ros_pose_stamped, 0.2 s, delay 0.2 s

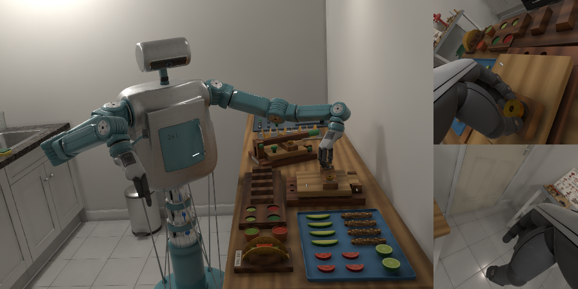R 563 -375 275, 3 16 -99, 97 -25 -1, 29, tips 15 17 124, 15 77 125, 6 43 74. L 522 440 109, -1 1 -100, -23 97 1, 21, tips 14 -24 124, 24 -62 126, 6 -58 125. Base. Camera 1511 -749 734, -79 53 -31, 58 81 -11
right_pose: {position: {x: 0.5630, y: -0.3746, z: 0.2755}, orientation: {x: -0.788, y: -0.610, z: -0.063, w: 0.054}}
right_gripper: {position: 0.0285}
right_thumb: {thumb_x: 0.0145, thumb_y: 0.0169, thumb_z: 0.1242}
right_index: {index_x: 0.0148, index_y: 0.0775, index_z: 0.1254}
right_middle: {middle_x: 0.0062, middle_y: 0.0432, middle_z: 0.0737}
left_pose: {position: {x: 0.5224, y: 0.4400, z: 0.1089}, orientation: {x: 0.114, y: -0.993, z: -0.007, w: 0.003}}
left_gripper: {position: 0.0213}
left_thumb: {thumb_x: 0.0143, thumb_y: -0.0238, thumb_z: 0.1242}
left_index: {index_x: 0.0235, index_y: -0.0618, index_z: 0.1257}
left_middle: {middle_x: 0.0058, middle_y: -0.0583, middle_z: 0.1250}
base: {forward: 0.0000, left: 0.0000, turn_left: 0.000}

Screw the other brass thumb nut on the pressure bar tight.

right_pose: {position: {x: 0.5630, y: -0.3745, z: 0.2753}, orientation: {x: -0.788, y: -0.610, z: -0.063, w: 0.054}}
right_gripper: {position: 0.0282}
right_thumb: {thumb_x: 0.0146, thumb_y: 0.0173, thumb_z: 0.1242}
right_middle: {middle_x: 0.0062, middle_y: 0.0433, middle_z: 0.0739}
left_pose: {position: {x: 0.5223, y: 0.4410, z: 0.1088}, orientation: {x: 0.118, y: -0.993, z: -0.006, w: 0.003}}
left_gripper: {position: 0.0274}
left_thumb: {thumb_x: 0.0142, thumb_y: -0.0197, thumb_z: 0.1243}
left_index: {index_x: 0.0238, index_y: -0.0646, index_z: 0.1255}
left_middle: {middle_x: 0.0058, middle_y: -0.0607, middle_z: 0.1250}
base: {forward: -0.0001, left: 0.0000, turn_left: 0.000}
